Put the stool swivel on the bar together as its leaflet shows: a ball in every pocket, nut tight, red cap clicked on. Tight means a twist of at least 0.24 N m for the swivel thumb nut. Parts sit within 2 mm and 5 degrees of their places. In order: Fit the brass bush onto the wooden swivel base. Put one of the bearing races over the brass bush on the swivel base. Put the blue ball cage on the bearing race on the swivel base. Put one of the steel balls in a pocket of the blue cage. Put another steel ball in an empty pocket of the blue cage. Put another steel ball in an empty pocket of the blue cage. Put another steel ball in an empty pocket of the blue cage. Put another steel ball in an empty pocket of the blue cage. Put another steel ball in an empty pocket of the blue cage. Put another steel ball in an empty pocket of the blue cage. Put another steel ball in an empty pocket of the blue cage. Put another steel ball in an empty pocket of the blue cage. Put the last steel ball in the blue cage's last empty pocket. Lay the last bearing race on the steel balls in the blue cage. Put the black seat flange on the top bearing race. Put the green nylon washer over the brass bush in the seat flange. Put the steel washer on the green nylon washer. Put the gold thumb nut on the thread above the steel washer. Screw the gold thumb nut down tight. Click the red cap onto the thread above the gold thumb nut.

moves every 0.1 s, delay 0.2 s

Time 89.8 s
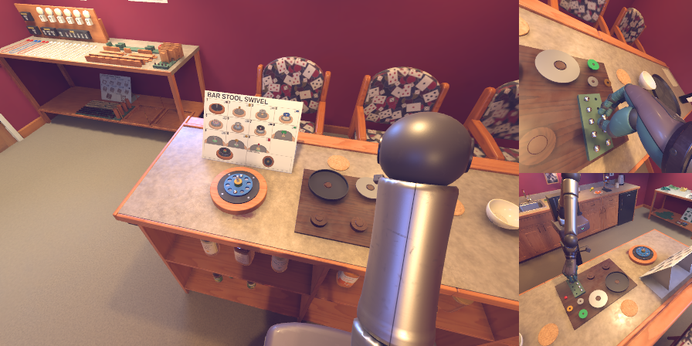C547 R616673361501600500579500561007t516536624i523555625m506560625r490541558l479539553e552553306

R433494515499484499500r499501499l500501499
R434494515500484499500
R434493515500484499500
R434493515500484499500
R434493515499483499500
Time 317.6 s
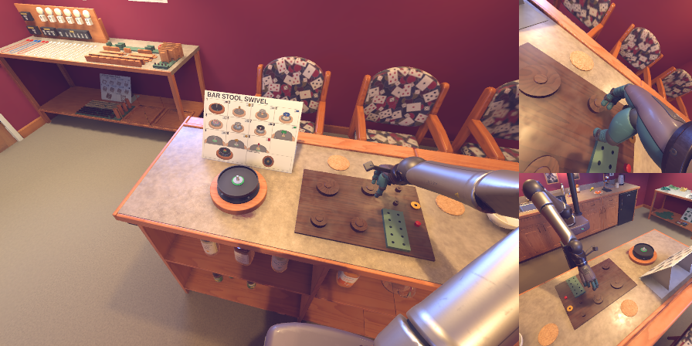C547 R611670388499600500529501596048t516515624i524578625m507578625r490540566l479539559e601565290

R566504490500506500500
R561505491500506499500
R554506492500505499500
R541509493500504499500
R529513495500503500500
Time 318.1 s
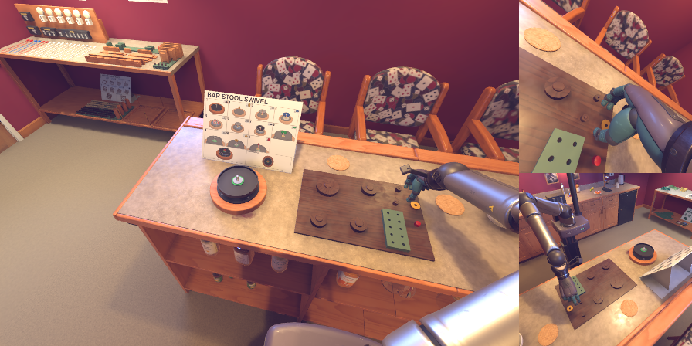C547 R640673384499600500538500593048t516515624i524578625m507578625r490540566l479539559e614577282

R517519497e510521499
R508522498501501499500e508519502
R502519499e504513503
R500511499
hold
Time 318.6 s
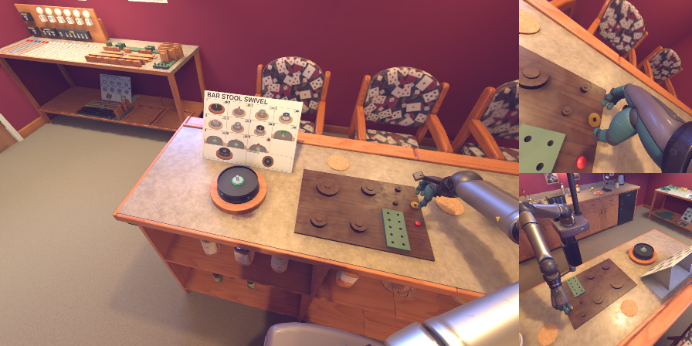C547 R650680383500600500541500591048t516515624i524578625m507578625r490540566l479539559e620587281

R499500499500500500500
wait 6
R498499499
R497499500
hold
hold
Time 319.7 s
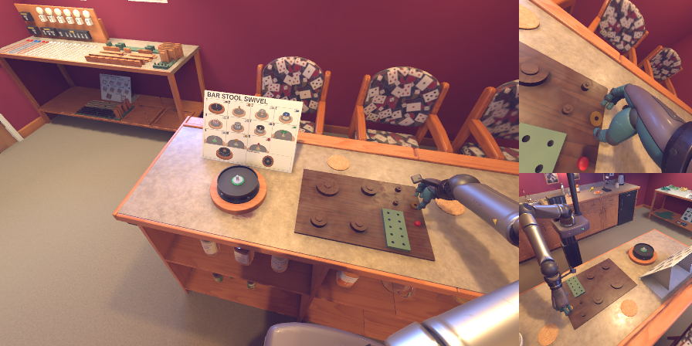C547 R651682383500600500541500591048t516515624i524578625m507578625r490540566l479539560e620588281

hold
R497507499
R496514500
R496519500
R498517500
R499510499
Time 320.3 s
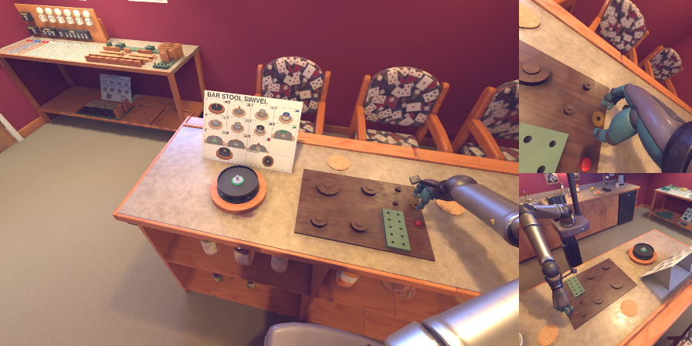C547 R650684383500600500541500591048t516515624i524578625m507578625r490540566l479539559e620589282

hold
hold
R499500499
hold
hold
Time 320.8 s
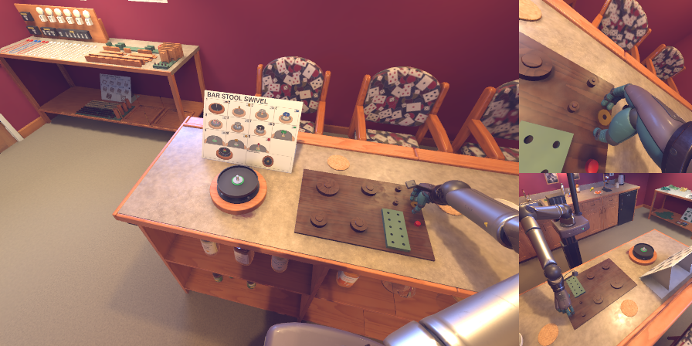C547 R649689383500600500541500591048t516515624i524578625m507578625r490540566l479539559e621591283

hold
Rt499505500i500495500m500495500
hold
Rt500505500i500495500m500495500
Rt500505500i500495500m500495500
Rt500504500i500496500m500495500
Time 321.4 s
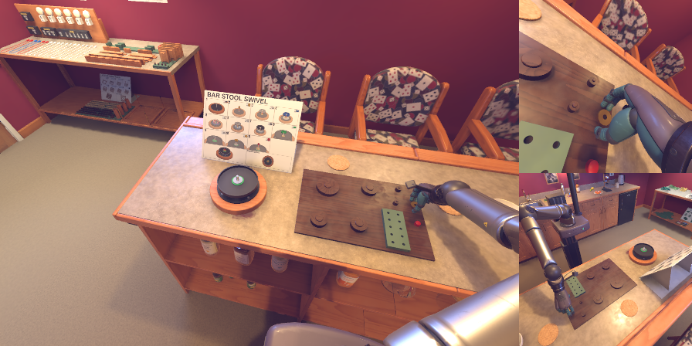C547 R649689383500600500541500591039t515519625i524573625m507573625r490540566l479539559e621591283

Rt500504500i500495500m500495500
Rt500505500i500495500m500494500
Rt500505500m500499500
Rt500500499i500495500
Rt500505499i500499500m500496499
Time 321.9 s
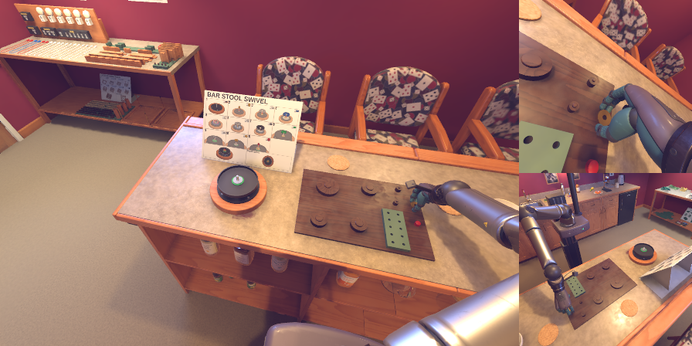C547 R649689383500600500541500591029t515524625i524566625m507568626r490540566l479539559e621591283

Rt501511498i499496499m499492498r500500498l500501498
Rt501515497i499496498m499492497r500500497l501500497
R499494499i499495498l501500497
R499484499r500500497l501500497
R499473499m500492498r500500497
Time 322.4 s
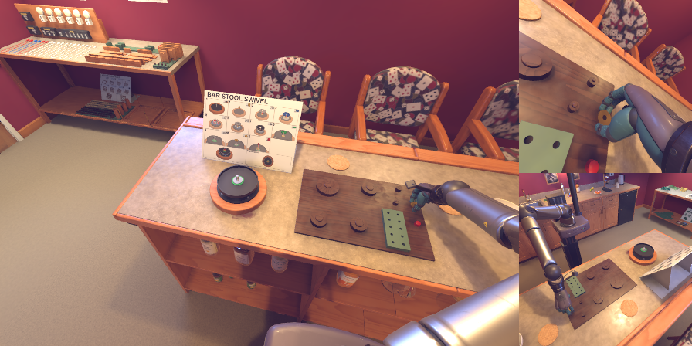C547 R649689383500600500541500591026t515525625i524565625m506567626r490540563l479539557e621591283

R497465499l500500498
R491465500500499500500t500514497i499494499r500500497l500500498e494480494
R484471501500498500500t500516496m500491497l500500498
R473480503500496500500t501518495i499493498m500490496r500501497l500501498
R460488504500494500500t501519495i499492498m500489496
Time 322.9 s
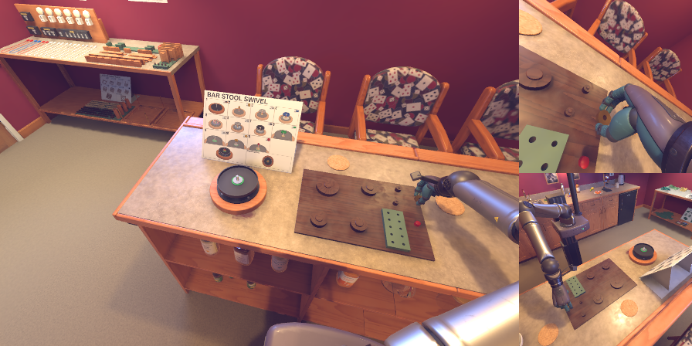C547 R648677383500600500541500591026t515525625i523565625m506567626r490540559l479539554e620586281

R447492506500493500500l500501499
R439493507500492500500r499501499l500501499e480476513
R434493507500491500500
R432493507500491500500
R432494507500491500500r500501499l500501499
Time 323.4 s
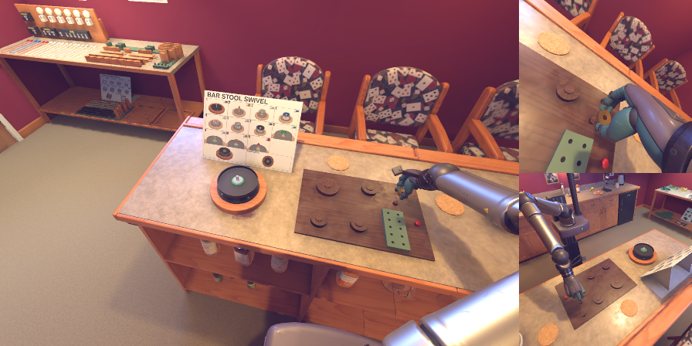C547 R628673386500600500532500595025t515525624i524564625m506567626r490541557l478541552e614577282

R432494507500491500500e474481518
R433494507499490500500e473483518
R433493507500490501500
R433493507500491501500
R433494507500491500500
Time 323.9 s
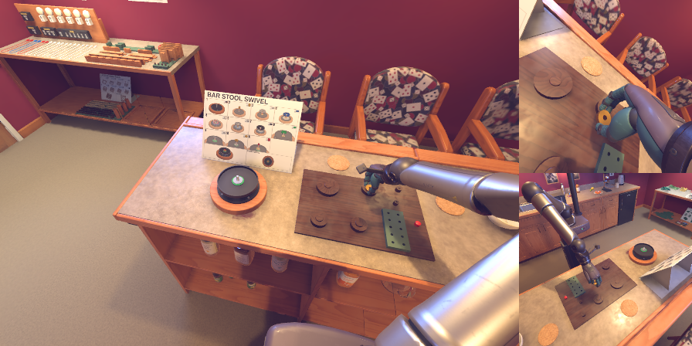C547 R599670390500600500518500598025t515525624i524564625m506567626r490542556l478542551e603567290

R433494507500491500500
R432494507500490500500e472492519
R433493507500491500500
R433493507500491500500
R433494507500491500500
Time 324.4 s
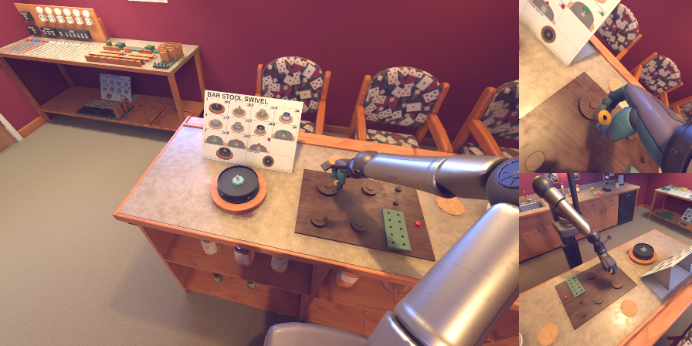C547 R570668394500600500504500600025t515525624i524564625m506567626r490542556l478542551e591562297

R434494506500490500500
R434494507500490501500
R434493507500491501500e475504519
R434493507501491500500e473505520
R433493506501491500500e472507520
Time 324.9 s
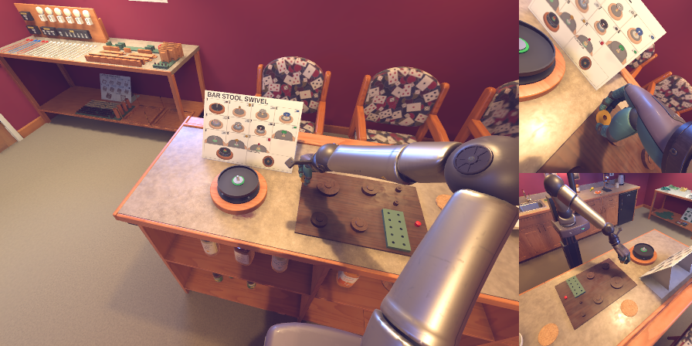C547 R541665397500600500489500599025t515525624i524564625m506567626r490542556l478542551e581561305

R433493507501491500500e475511521
R434494507500491500500e475513521
R434493507500491500500e474515522
R434494506500490500500e472516521
R437493506501491501500
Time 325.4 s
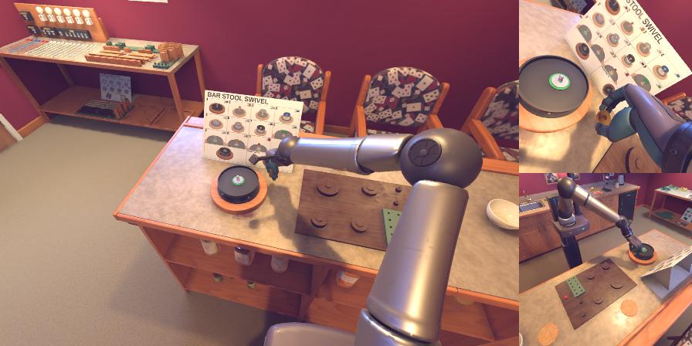C547 R511663401500600500476500597025t515525624i524564625m506567626r490542556l478542551e569565314

R442494505501491501500
R452496505501493501500
R465501503500495500500
R478507502500497500500
R489513500
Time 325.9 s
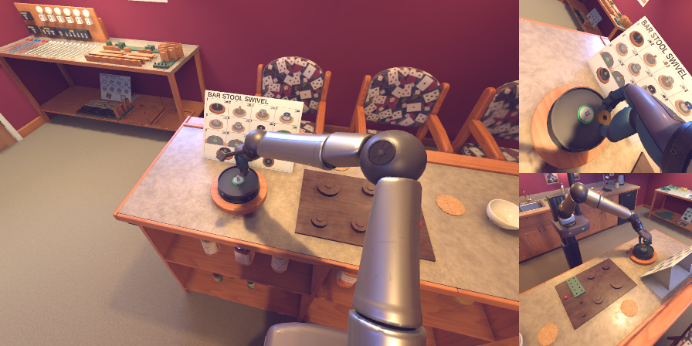C547 R486661404500600500463500593025t515525624i524564625m506567626r490542556l478542551e558572322

R496514499
hold
hold
hold
hold
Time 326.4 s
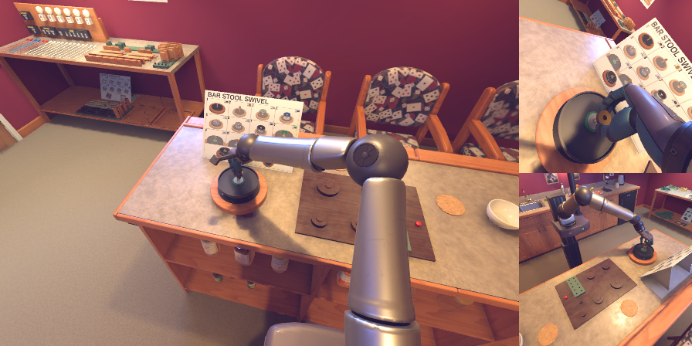C547 R481666405500600500462500592025t515525624i524564625m506567626r490542556l478542551e554576325

hold
hold
R502499498
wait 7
R500501498502500499500
R499504498503500499500
R499507498
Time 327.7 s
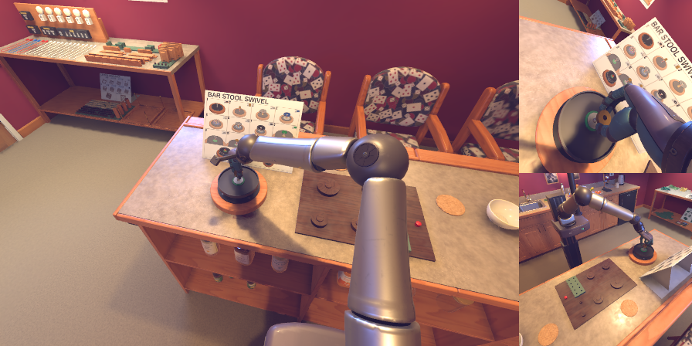C547 R482666405500600500462500592025t515525624i524564625m506567626r490542556l478542551e554576325

R500508498502500500500
R501506499
hold
hold
hold
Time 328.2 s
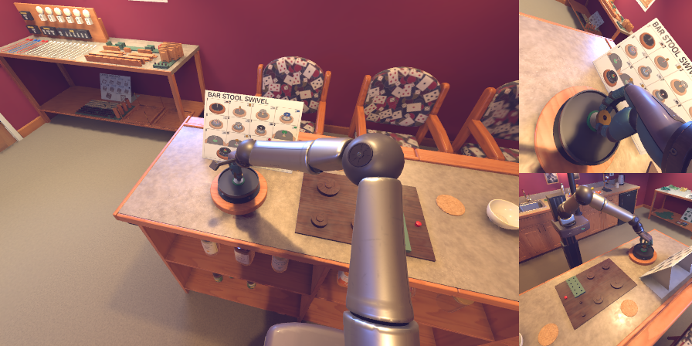C547 R481669405500600503462497592025t515525624i524564625m506567626r490542556l478542551e552576325

R501505499501500499500
R501510499501500498500
R501510498501500498500
Rt500518495r500501500
hold
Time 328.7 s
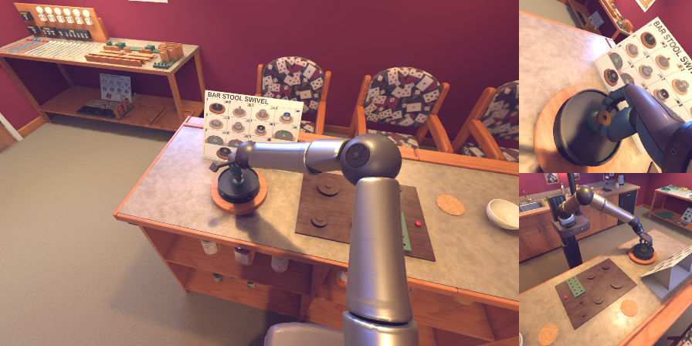C547 R481671405502600504462497592025t515525624i524564625m506567626r490542556l478542551e551576326

hold
Rt500514497i499494498m500492497
R502500499t500505499i500498499m500497499
Rt500499500i500501500m500501500
Rt500497500i500503500m500503500
R501500499t500495500i500505500m500505500
Rt499493500i500509500m500508499r500498503l500498504
Rt500496500m500505499r500499503l500499503
Rt500499500i500504500r500498506l501498506
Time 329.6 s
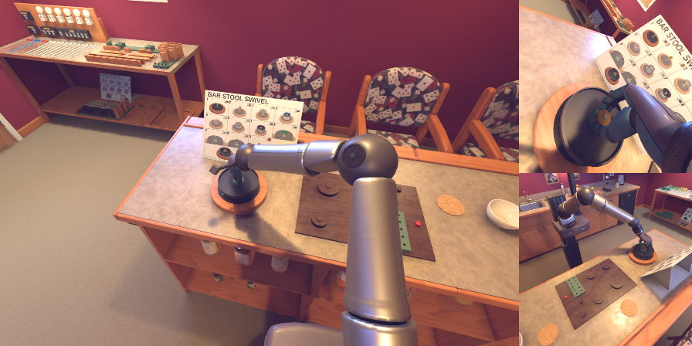C547 R481672405503600504462497592032t515522625i524568625m506570626r490543556l478542551e550577326

Rr500499504l501500503
Rm500499500l500500503
Rr500500502l500500502
Rr500500502
Rr500500502
Rr500500502l501500501
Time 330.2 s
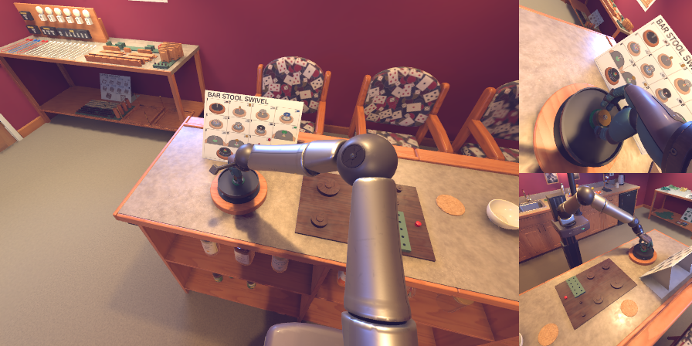C547 R481672405503600504462497592041t515519625i524575625m506574625r490541563l478540558e550577326

R500499498
R494498496498500501500
R488498492496500503500l500499501
R488498485496500503500
R495498481e498492495
R510498488e504491495
R523498500
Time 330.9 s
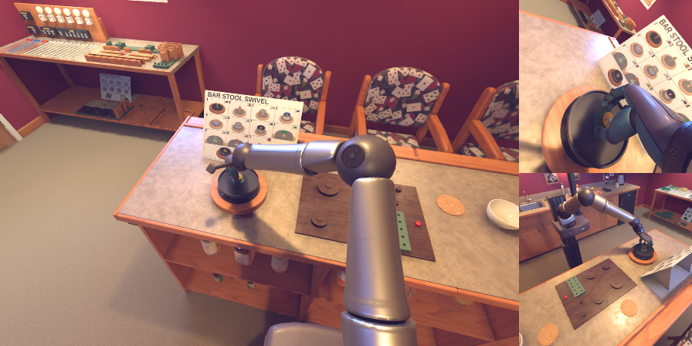C547 R478672403500600501462499592041t515519625i524575625m506574625r490541565l479539560e550577327

R533500510
R536500515m498494499
R520500520m498491498
R500500524i498493500
R481500516m501500500
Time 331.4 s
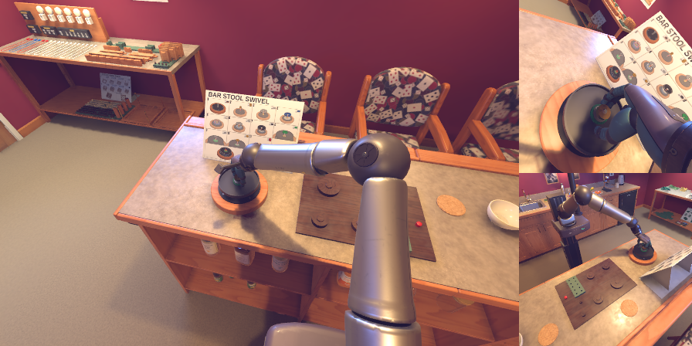C547 R485672403499600500461499592045t515519625i526580626m507577626r490541565l479539560e556576325

R475500503i500499500m500501501
R474499492
R475498486t503504500m500501500
R483498477t506508500
R498499470t505510499
